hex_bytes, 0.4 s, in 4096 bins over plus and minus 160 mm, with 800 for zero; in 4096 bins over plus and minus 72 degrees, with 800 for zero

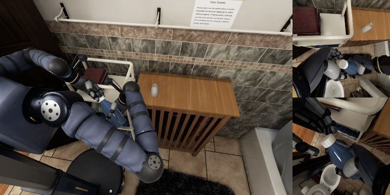R -205 646 368, -57 55 -61, -8 70 71, 34, tips 16 20 122, 20 69 123, 4 69 124, -13 76 121, -28 89 109. L -244 566 438, 57 63 -53, 0 -64 -77, 55, tips 15 -11 124, 21 -82 125, 4 -82 125, -12 -83 122, -27 -84 109. Camera 766, -2 79 61, 100 2 0

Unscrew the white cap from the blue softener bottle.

800800800800800800CE28008008008008008008008008008008008008008008008058058467FF8047FE6B3800800800800800800800800800800800800800800800
